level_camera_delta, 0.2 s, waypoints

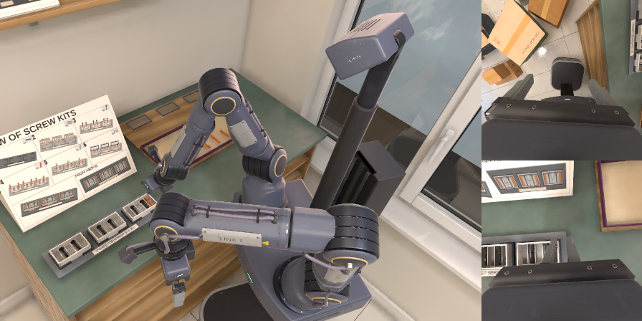R -166 1054 878, -38 85 37, 70 0 72, 17. L -46 816 427, 0 100 0, -35 0 94, 110. Base. Camera 1135, 9 71 70, 99 -13 0

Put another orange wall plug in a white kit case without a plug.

R522497536492499492500 L500500500500500500500 B500500500
